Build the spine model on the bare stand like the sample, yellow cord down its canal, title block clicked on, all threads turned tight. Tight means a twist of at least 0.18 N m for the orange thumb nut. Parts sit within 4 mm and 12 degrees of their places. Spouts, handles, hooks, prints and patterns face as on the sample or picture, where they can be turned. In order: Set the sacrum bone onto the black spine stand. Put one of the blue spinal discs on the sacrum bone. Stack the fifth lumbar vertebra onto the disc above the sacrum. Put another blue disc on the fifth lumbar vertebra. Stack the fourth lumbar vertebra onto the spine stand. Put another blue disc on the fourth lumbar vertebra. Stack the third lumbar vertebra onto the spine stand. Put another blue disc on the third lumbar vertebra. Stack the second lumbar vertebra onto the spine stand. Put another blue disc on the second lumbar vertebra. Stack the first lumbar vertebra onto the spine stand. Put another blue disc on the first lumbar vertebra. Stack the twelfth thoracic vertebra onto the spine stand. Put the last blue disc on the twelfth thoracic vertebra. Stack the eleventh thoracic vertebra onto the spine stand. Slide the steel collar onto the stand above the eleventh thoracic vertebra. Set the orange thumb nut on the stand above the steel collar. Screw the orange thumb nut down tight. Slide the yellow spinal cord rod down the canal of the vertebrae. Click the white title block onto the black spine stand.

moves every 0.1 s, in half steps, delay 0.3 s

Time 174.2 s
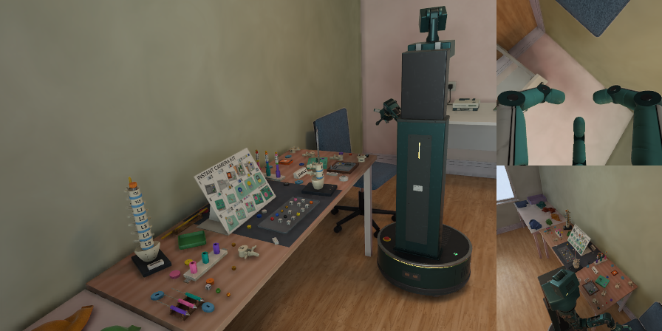C519 R717652902507510599481402511047t500468637i527516637m473516637e734661795

B429500501
B427500501
B426500501
B426500500
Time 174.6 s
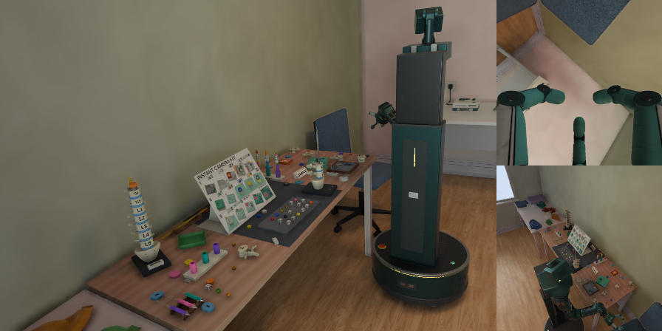C519 R702652882507510599481402511047t500468637i527516637m473516637e720661774

B427500500
B428500500
B431500501
B435500501
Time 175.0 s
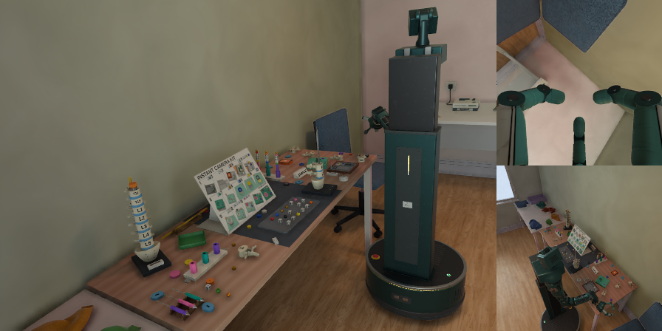C519 R684652856507510599481402511047t500468637i527516637m473516637e702661749

B440500501
B446500501
B453500500
B460500500
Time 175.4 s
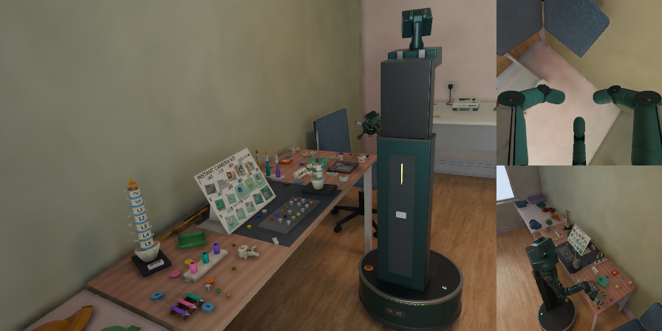C519 R667652833507510599481402511047t500468637i527516637m473516637e686661726

B467500500
B475500501
B484500500
hold
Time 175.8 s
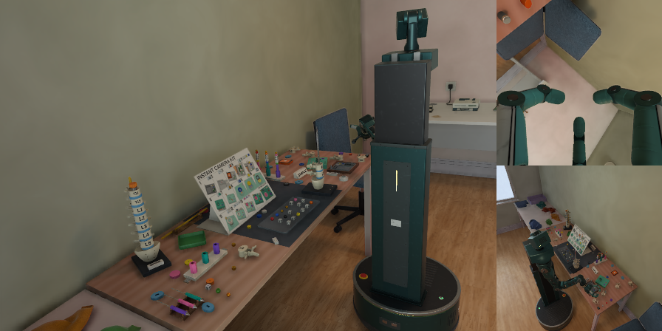C519 R655652816507510599481402511047t500468637i527516637m473516637e674661709

hold
hold
R481502491498506513500 B499500500
R458502479495512526500
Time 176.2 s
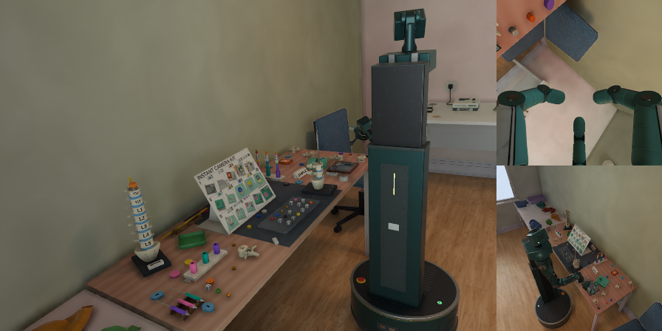C519 R651652809507510599481402511047t500468637i527516637m473516637e670661703

R444502472493514533500
R447504474491514534500
R450506477491514534500
R450506477489516534500
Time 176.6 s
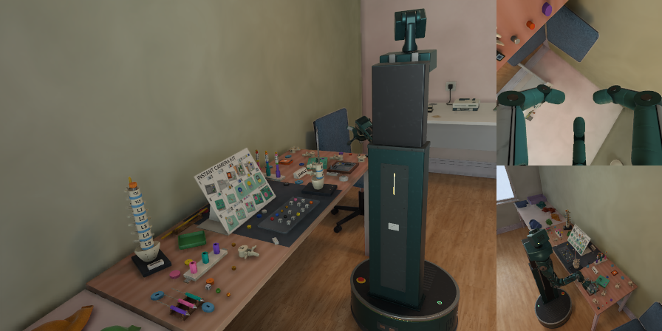C519 R647653808510512599490401513047t500468637i527516637m473516637e668661703

R447504474489516532500
R444502472486516531500
R445504474486516529500
R447504476483518528500
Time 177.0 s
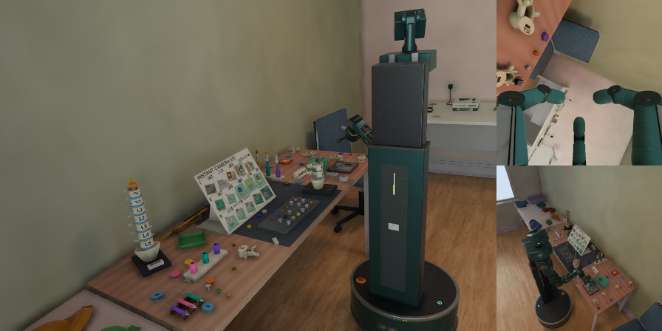C519 R638654803515520597513402518047t500468637i527516637m473516637e663659705

R445504474481518528500
R445504474481518526500
R442504473480520525500
R442504473479520523500
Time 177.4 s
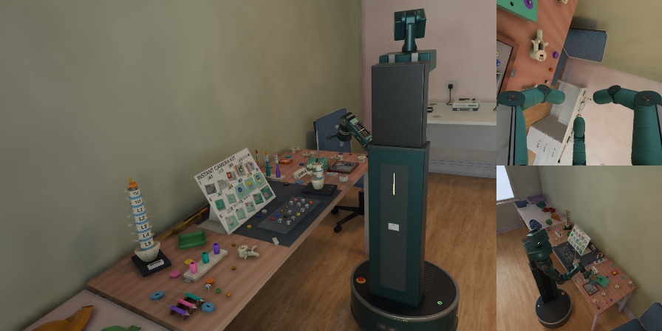C519 R625655797522535591539411525047t500468637i527516637m473516637e656657709

R440504474477520521500
R442504473475520522500
R440504472475520520500
R440508472476522519500
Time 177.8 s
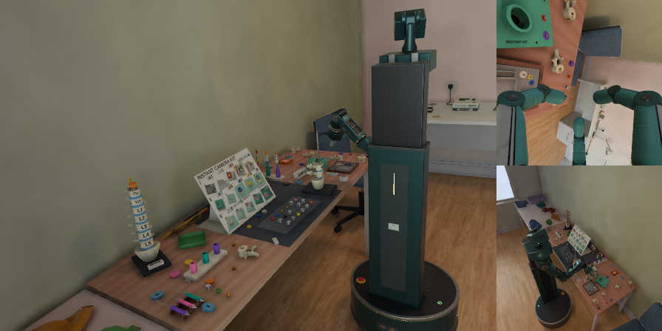C519 R614656791526552581558424530047t500468637i527516637m473516637e647652713

R441514469476522519500
R443522469477522521500
R445528468480520525500
R447532469483520526500
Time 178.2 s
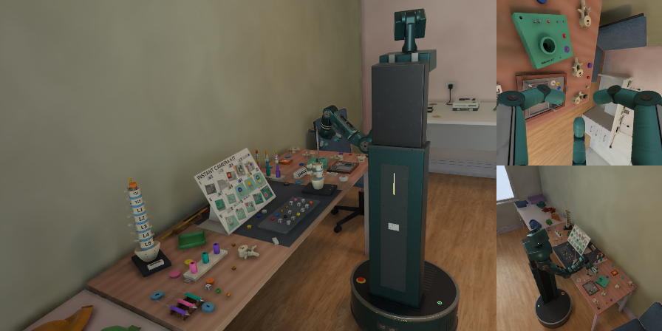C519 R601658785529569567572439532047t500468637i527516637m473516637e638646718

R449534469483522526500
R449534469483522526500
R447534467483522526500
R447534467483520526500
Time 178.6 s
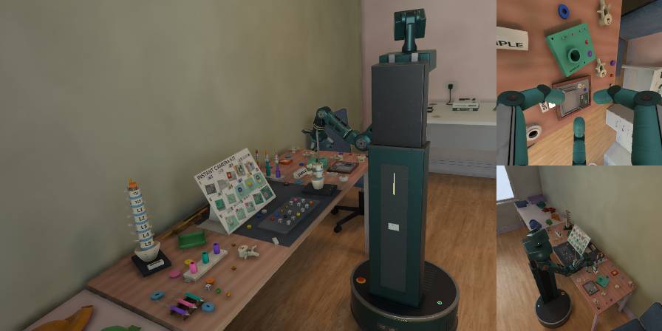C519 R589664778526582551585456528047t500468637i527516637m473516637e634643719

R449534469483520526500
R449534469483522526500
R449534469483522526500
R449534469483522526500
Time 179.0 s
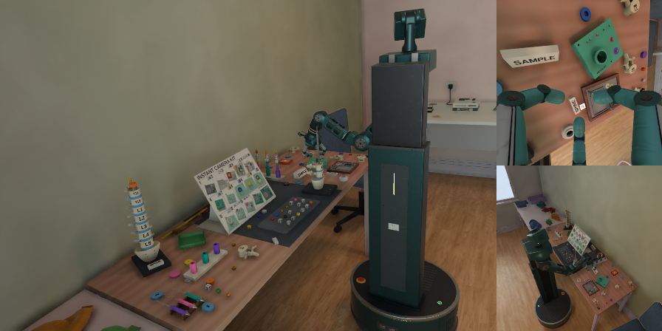C519 R578671771517591537595475517047t500468637i527516637m473516637e633643718

R449536469483522526500
R449536467483522526500
R451536466484522525500
R451534468484520525500
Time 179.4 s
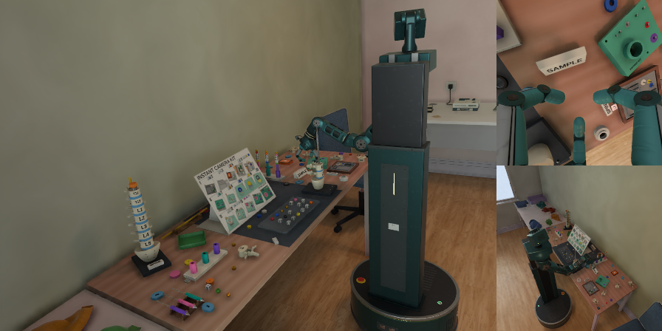C519 R567679764505597523600494503047t500468637i527516637m473516637e633643716

R449534469483520526500
R454532472484520523500
R472522481490512515500
R490508493
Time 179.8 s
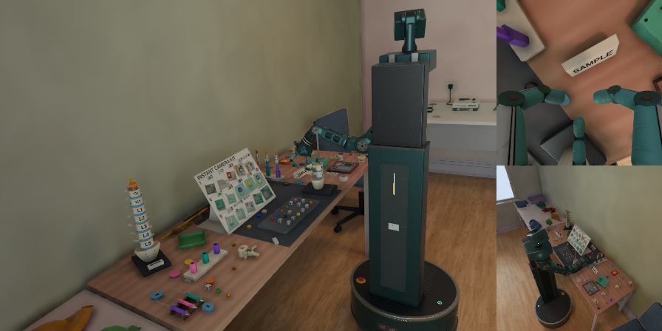C519 R556686757490599511599511487047t500468637i527516637m473516637e634645714

hold
hold
hold
R490512488
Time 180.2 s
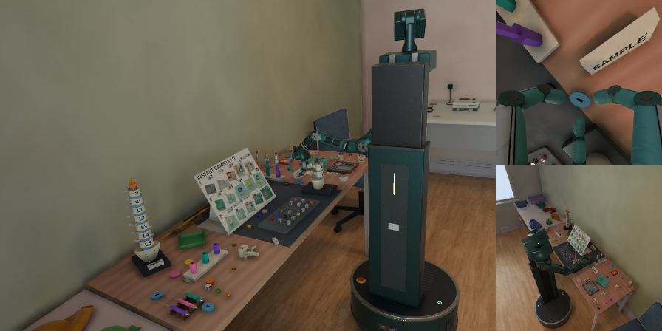C519 R549691753480598504595521477047t500468637i527516637m473516637e634646712

R479526477
R479534477500498500500
R488534487
R496534493
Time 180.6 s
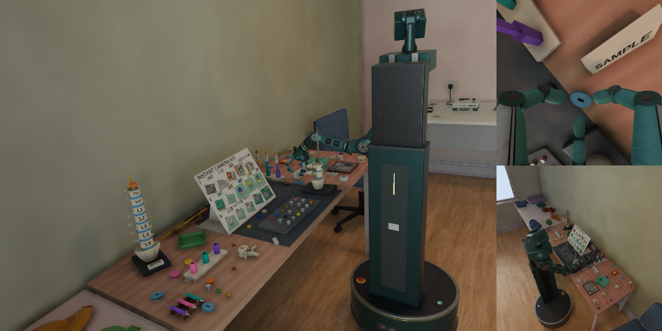C519 R548692751480598504595521478047t500468637i527516637m473516637e634646712

R499530498
R500526500
R500518500
R500510500
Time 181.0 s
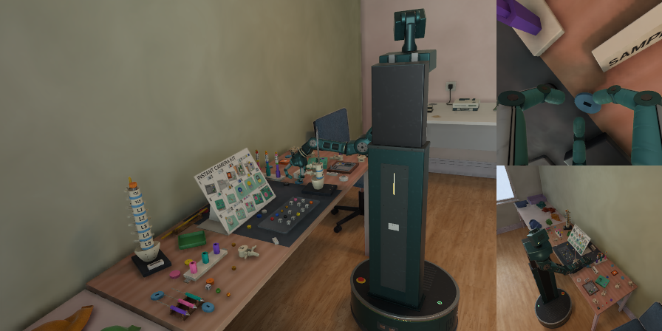C519 R546699749480598504595520478047t500468637i527516637m473516637e632645710

hold
hold
hold
Rt500504500i495497500m504497500
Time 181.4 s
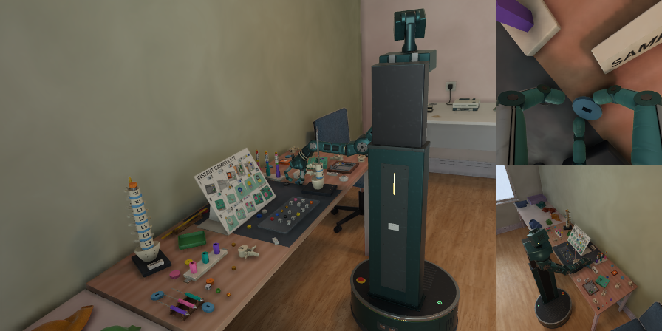C519 R545703749480598504595521478047t500468637i527516637m473516637e632645711

R500502500
Rm504497500
Rt500505500i499500500m501500500
Rt500502499i497498498m503498498
Rt500503498i494496496m506497496
Rt500503497i491495495m509495495
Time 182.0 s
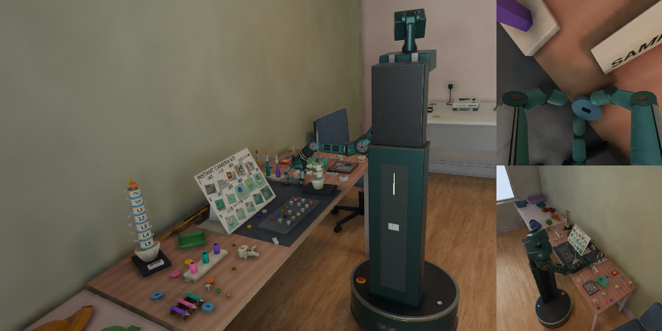C519 R545703749480598504595521478040t500472636i524514637m476514637e632645711

Rt500503498i491495495
hold
hold
hold
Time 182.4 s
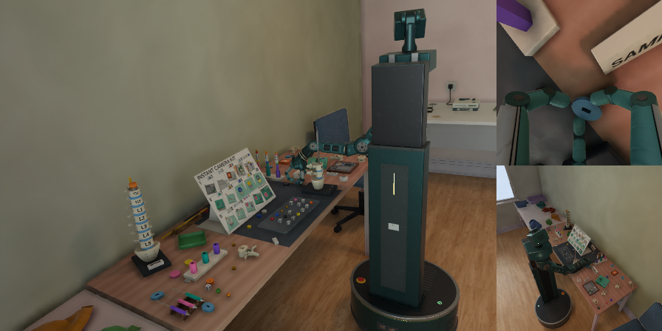C519 R545703749480598504595521478037t500476634i524514637m476514637e632645711

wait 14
R502480499
R500458500
R500434500
R500418500
R500414500
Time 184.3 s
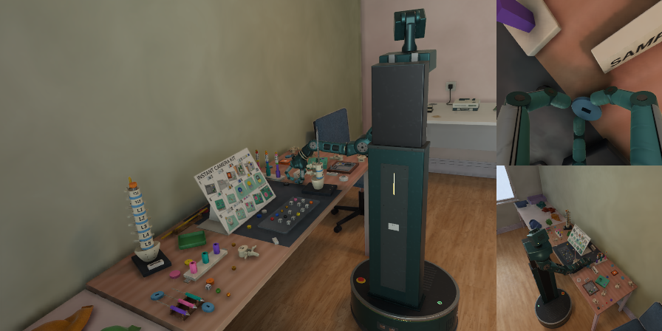C519 R546700749480598504595521478036t500477634i524514637m476514637e632645710

R500424500
R501454502
R501482502
hold
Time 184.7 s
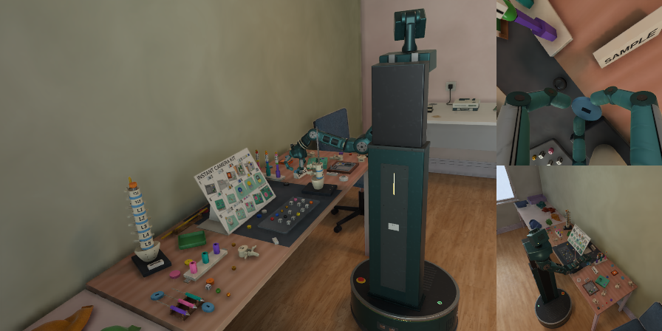C519 R546684749479598504595521478036t500477634i524514637m476514637e631644711

hold
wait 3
Rt500491505
Ri494497497m505497497
Rt500491505
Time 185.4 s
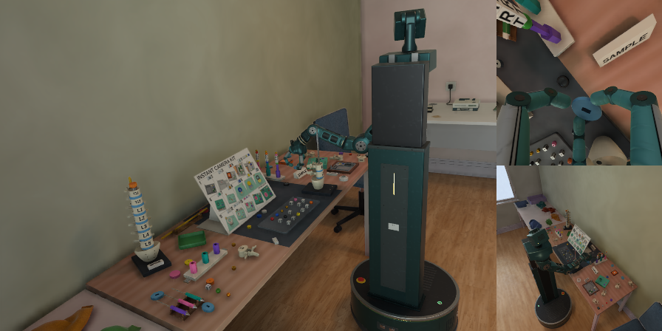C519 R546680749480598504595521478036t500477634i524514637m476514637e630643711

Rt500494503
hold
hold
Rt500499501i496497498m504497498
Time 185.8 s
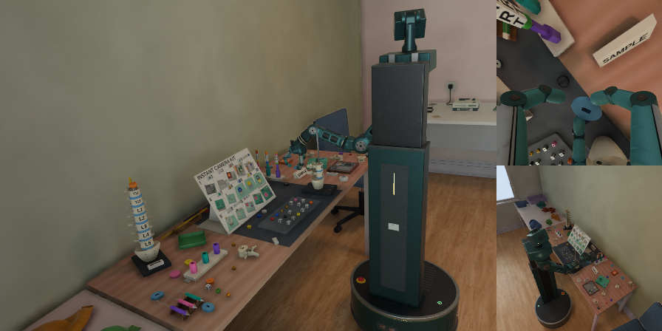C519 R546681749480598504595521478042t500468639i524514637m476514637e630643711

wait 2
R500496500
R500490500e500492500
R500478500e502480499
R500468500e502466499
R501458498e502458499
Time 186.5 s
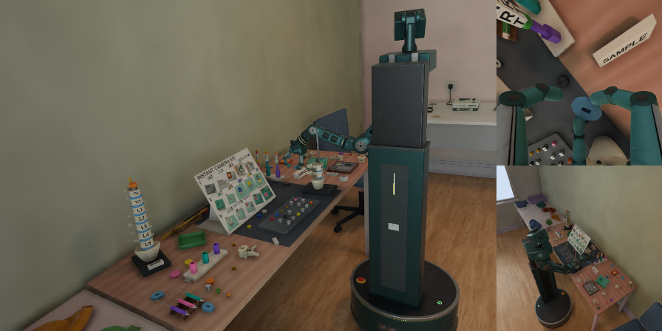C519 R546680749480598504595521478044t500464641i524514637m476514637e630643711

R501450498e500454500
R500446500e498454501
R500450500e498456501
R500456500e500458500
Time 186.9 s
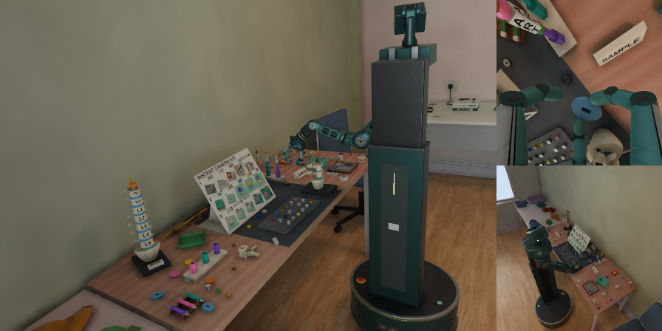C519 R546674749480598504595521478044t500464641i524514637m476514637e630637711

R500458500e500458500
R500458500e500458500
R500460500e502460499
R500460500e502460499
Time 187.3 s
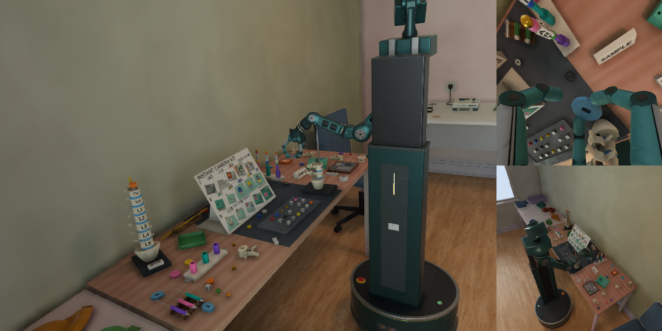C519 R546663749480598504595521478044t500464641i524514637m476514637e630628712

R500460500e502458499
R500458500e502458499
R502458499e502458499
R502458499e502458499
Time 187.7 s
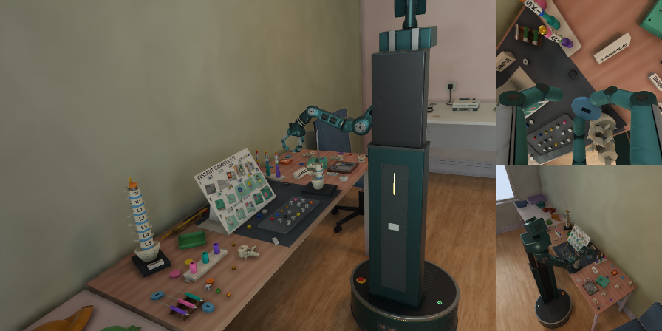C519 R546654749480598504595521478044t500464641i524514637m476514637e630620712

R500458500e500456500
R500454500e500456500
R500456500e500458500
R500458500e500458500
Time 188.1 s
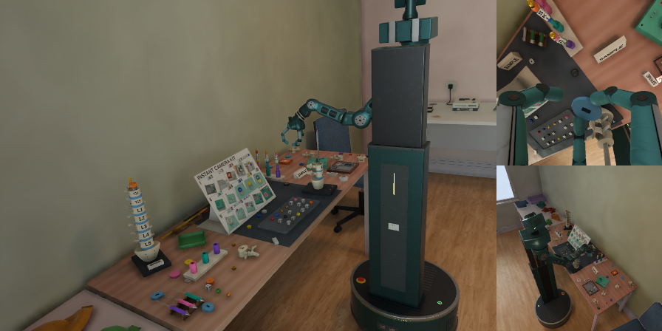C519 R546645749480598504595521478044t500464641i524514637m476514637e630611712

R500460500e500458500
R500458500e500458500
R500460500e502460499
R500466500e502462499
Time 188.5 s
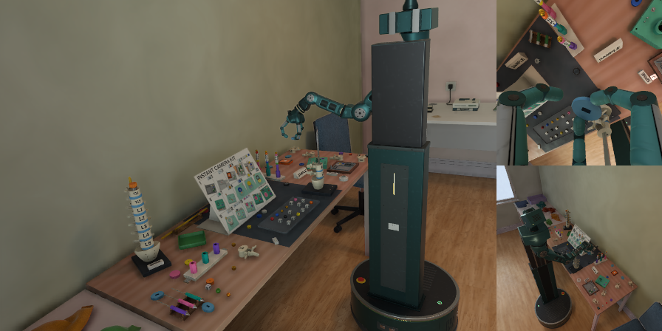C519 R546636749480598504595521478044t500464641i524514637m476514637e630602712

R500478500e504468499
R502490499e504482499
hold
hold
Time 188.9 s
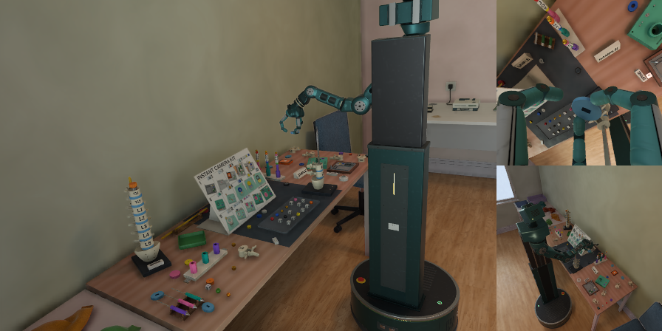C519 R546629749480598504595521478044t500464641i524514637m476514637e630593712

hold
hold
R513476482500484500500
R529456464500468500500
R540446457500462500500
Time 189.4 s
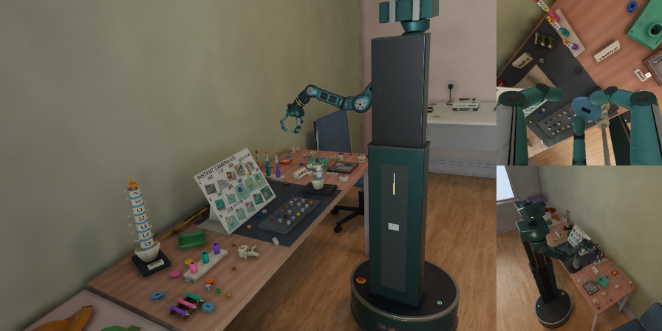C519 R546628749480598504595521478044t500464641i524514637m476514637e631591711

R539446455500462500500
R539446453499460498500
R537448456499460498500
R537452456499460498500
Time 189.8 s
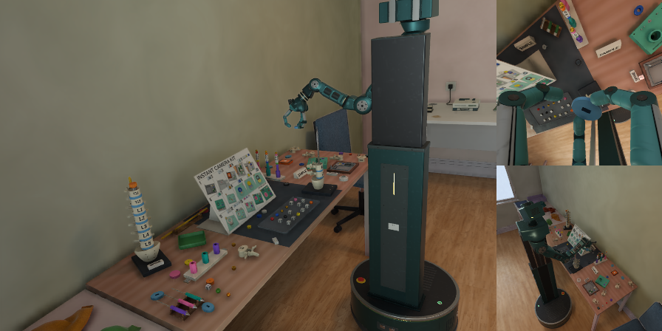C519 R552620742479598500598521498044t500464641i524514637m476514637e633593711

R538458458499460498500
R539472455499460498500
R539488455499460498500
R539500455498460499500
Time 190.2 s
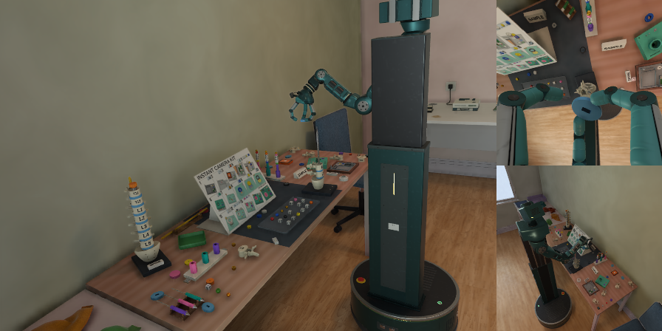C519 R559610732480598495594521526044t500464641i524514637m476514637e634594711

R537504456498462499500
R537506456499462498500
R537508456499460498500
R537508456499460498500
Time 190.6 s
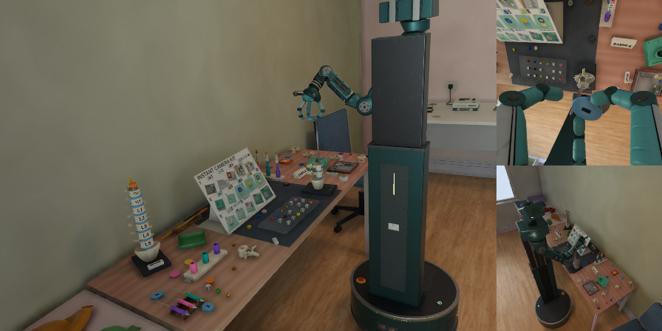C519 R567607723482598490584520551044t500464641i524514637m476514637e636595711

R534506459500464500500
R522504475498478501500
hold
hold
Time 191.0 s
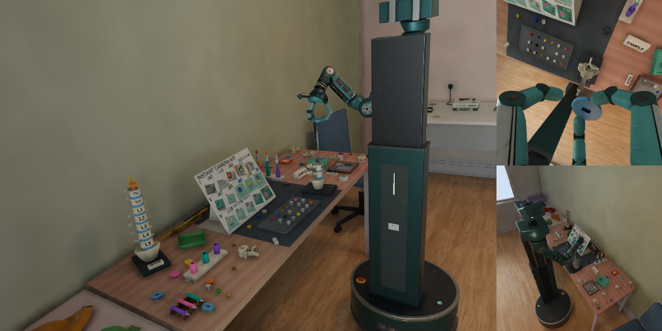C519 R574609715486598486569520570044t500464641i524514637m476514637e638597709

R500500500499500498500
R500500500
R498500499
R484502496
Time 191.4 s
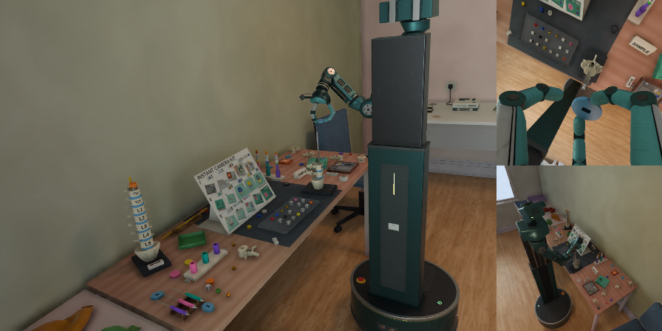C519 R577609712487598484561520576044t500464641i524514637m476514637e639598708

R473506493
R473512493
R479514493501500502500
R489512497
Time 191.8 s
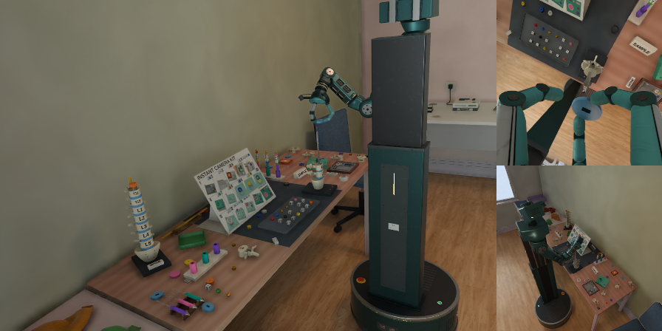C519 R575610711488598484561520576044t500464641i524514637m476514637e639597708

R498510499
R502508499
R502510499
R500510500
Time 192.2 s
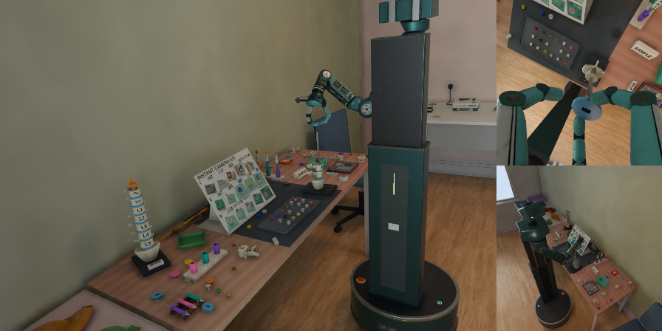C519 R571612710487598484561520576044t500464641i524514637m476514637e637597707

R500508500
R500506500
R500506500
hold
